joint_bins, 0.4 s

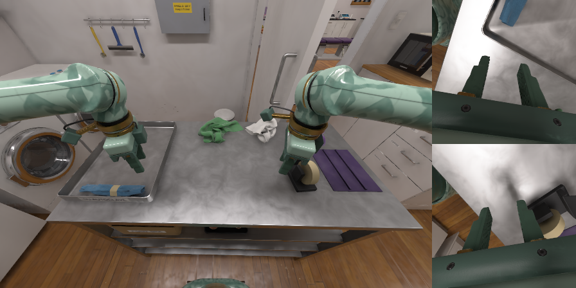R joints 105 49 -89 123 134 -113 42, 408 -192 152, 0 0 -100, 93 -36 0, 36. L joints 112 53 -97 121 133 -108 28, 416 215 152, -1 0 -100, 97 26 -1, 40. Torso joints 299. Base. Head 0 45. Camera 163 0 477, 71 0 -71, 0 -100 0

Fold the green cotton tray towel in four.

119 117 130 107 97 144 141 83 128 128 128 128 128 128 128 92 128 128 128 128 128 128
